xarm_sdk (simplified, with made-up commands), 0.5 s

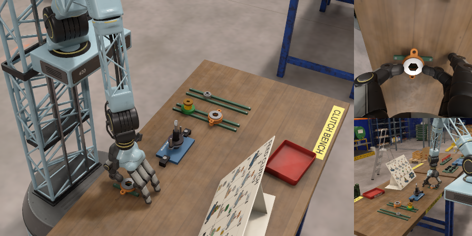R 540 -250 23, 3 -2 -100, 99 13 3, 41, tips 0 -33 158, 30 95 176, 0 31 160, -30 95 176. Base. Camera 1298 -1072 1256, -43 63 -65, 82 58 1
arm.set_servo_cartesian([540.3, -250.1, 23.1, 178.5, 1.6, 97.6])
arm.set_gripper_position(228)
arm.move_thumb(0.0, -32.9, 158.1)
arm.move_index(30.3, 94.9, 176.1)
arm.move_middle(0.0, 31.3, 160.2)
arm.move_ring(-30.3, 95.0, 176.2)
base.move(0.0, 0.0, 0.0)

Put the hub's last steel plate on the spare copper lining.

arm.set_servo_cartesian([540.4, -250.2, 21.0, 178.5, 1.6, 98.1])
arm.set_gripper_position(249)
arm.move_thumb(0.0, -35.2, 158.1)
arm.move_index(30.3, 95.3, 175.6)
arm.move_middle(0.0, 33.4, 160.1)
arm.move_ring(-30.3, 94.9, 176.3)
base.move(-0.1, 0.0, 0.0)
